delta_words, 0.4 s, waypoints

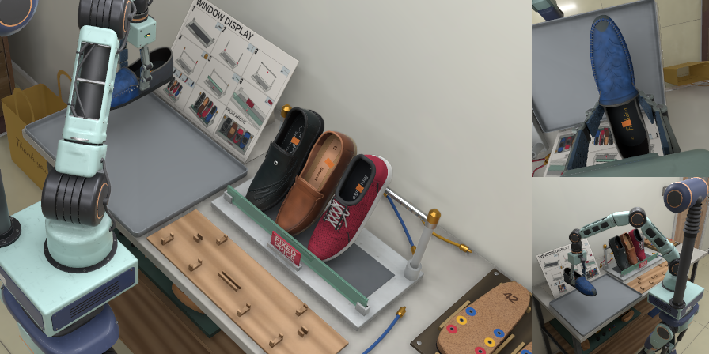R -229 1192 1630, -4 100 3, -73 -5 68, 73. Base. Camera 1380, 7 68 73, 100 -10 0

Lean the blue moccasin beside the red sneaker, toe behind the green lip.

R right 107 up 82 near 60 tipaway 3 close 9 B500500500
